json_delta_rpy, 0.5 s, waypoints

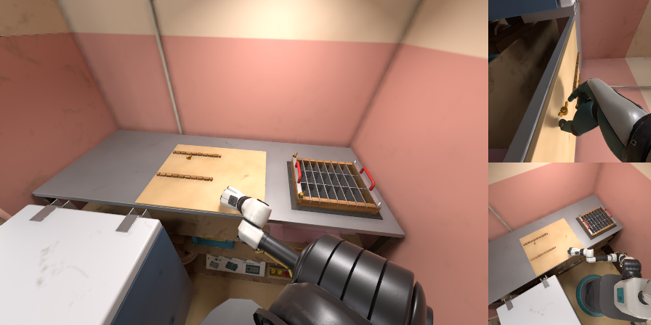R 431 -383 29, 46 -57 -68, 85 51 15, 27, tips 15 18 125, 15 76 126, 6 44 74, -10 40 66, -21 39 60. Base. Head -45 38. Camera 65 -66 630, 53 -56 -64, -71 -70 2

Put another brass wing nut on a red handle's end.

{"arm": {"position": {"x": -0.5, "y": 0.5, "z": -4.1}, "grip": 0.20, "thumb": {"thumb_x": 0.4, "thumb_y": 6.3, "thumb_z": -0.2}, "index": {"index_x": 0.0, "index_y": -6.0, "index_z": 0.0}, "middle": {"middle_x": 0.0, "middle_y": 0.0, "middle_z": 0.1}, "ring": {"ring_x": 0.0, "ring_y": -0.2, "ring_z": -0.8}, "little": {"little_x": 0.2, "little_y": 0.0, "little_z": 0.1}}, "base": {"forward": 0.1, "left": -0.3, "turn_left": 0.0}}
